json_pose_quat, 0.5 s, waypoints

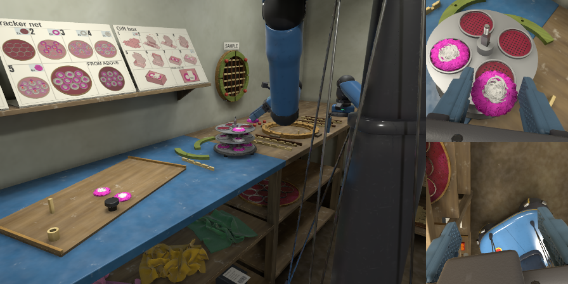R 572 -187 857, 0 0 -100, -42 -91 0, 94. L 585 223 930, 16 76 -63, 98 -20 0, 55. Base. Camera -788 405 1233, 95 1 -30, 0 -100 -1
{"right": {"position": [0.572, -0.187, 0.857], "rotation": [0.001, -0.976, 0.216, -0.001], "gripper": 0.094}, "left": {"position": [0.585, 0.223, 0.930], "rotation": [0.270, -0.702, -0.570, -0.331], "gripper": 0.055}, "base": [0.000, 0.000, 0.000]}

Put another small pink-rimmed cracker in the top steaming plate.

{"left": {"position": [0.590, 0.249, 0.913], "rotation": [0.267, -0.703, -0.572, -0.329], "gripper": 0.052}}
